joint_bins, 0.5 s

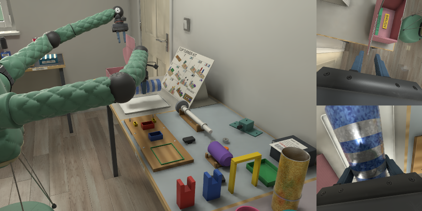R joints 100 17 -92 85 -81 91 -112, 821 88 98, 0 0 -100, 0 -100 0, 73. L joints 112 58 -94 60 118 -106 -81, 851 631 281, 0 -41 -91, -100 0 0, 30. Torso joints 459. Base. Camera 398 -1324 643, 32 86 -40, 94 -35 -2

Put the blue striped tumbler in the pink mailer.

138 130 131 136 137 134 198 145 128 128 128 128 128 128 128 69 128 128 128 128
